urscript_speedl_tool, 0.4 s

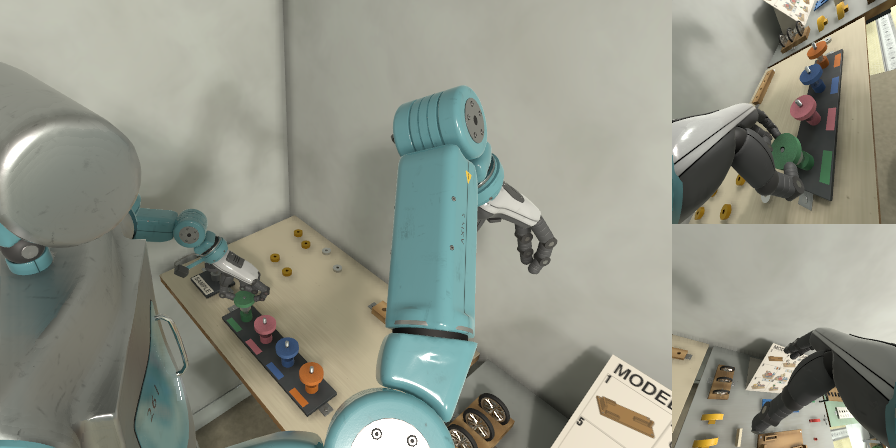R 201 375 440, 0 100 0, 98 0 22, 96, tips 15 -12 123, 21 106 124, 4 106 125. L -192 802 788, 0 100 0, -100 0 7, 26, tips 16 -19 107, 16 -75 107, 6 -45 63. Base. Camera 1670, 2 59 81, 100 -3 0

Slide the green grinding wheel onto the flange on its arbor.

speedl(in_tool([0.000, 0.000, 0.000, 0.00, 0.00, 0.00]), a=5) # right
rq_move(0) # right
set_thumb([0.000, 0.000, 0.000]) # right
set_index([0.000, 0.000, 0.000]) # right
set_middle([0.000, 0.000, 0.000]) # right
speedl(in_tool([0.000, 0.000, 0.022, 0.00, 0.00, 0.00]), a=5) # left
rq_move(226) # left
set_thumb([0.000, 0.000, 0.000]) # left
set_index([0.000, 0.000, 0.000]) # left
set_middle([0.000, 0.000, 0.000]) # left
set_base([0.000, 0.000, 0.000])
